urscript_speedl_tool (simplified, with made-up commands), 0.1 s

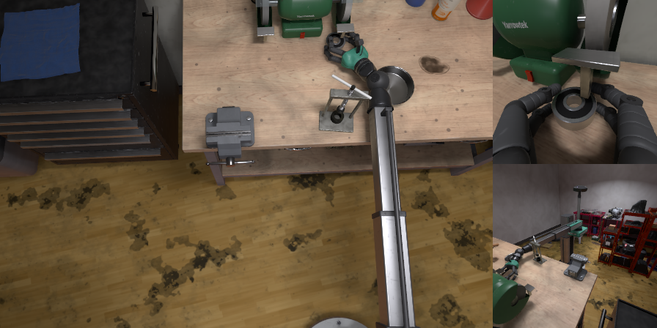R 318 1225 804, -44 30 85, 89 1 45, 40, tips 18 -27 145, 18 28 146, -18 38 147, -18 -41 147. Camera 1255, -1 97 26, 100 1 0

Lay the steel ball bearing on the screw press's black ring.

speedl(in_tool([0.000, 0.015, 0.001, -0.09, 0.01, -0.02]), a=5)
rq_move(142)
set_thumb([0.000, 0.018, -0.001])
set_index([0.000, 0.000, 0.000])
set_middle([0.000, -0.017, 0.000])
set_ring([0.000, 0.025, 0.000])
